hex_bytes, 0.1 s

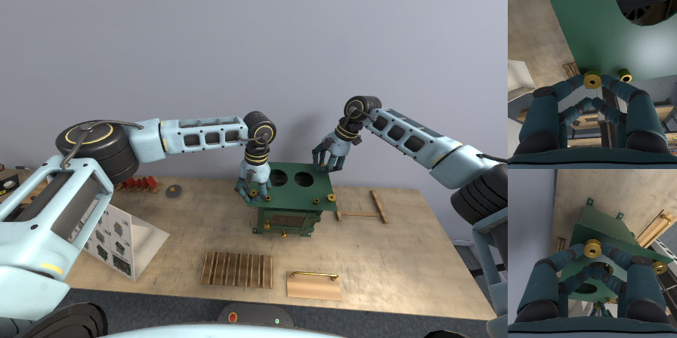R 232 481 411, -24 97 -8, 33 1 -94, 18, tips 19 -17 131, 19 18 131, -19 7 127, -19 -5 127. L -7 481 292, -8 97 -25, 95 0 -30, 18, tips 19 17 131, 19 -17 131, -19 -7 128, -19 6 128. Base. Camera 783, 0 77 64, 100 0 0

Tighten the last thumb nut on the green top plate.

8097D07FD8AF7F9A8FF928007F38078008008008008008008008008008057D68008AC800A86F8A8008008008007F3806800800800800800800800800800
